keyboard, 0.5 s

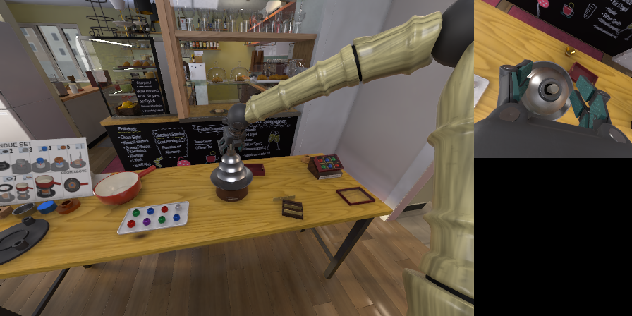R -31 359 661, -18 82 54, 95 -1 33, 80. Base. Camera 1444, 0 53 85, 100 0 0

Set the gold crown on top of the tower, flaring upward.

> d4 r40 s15 q1
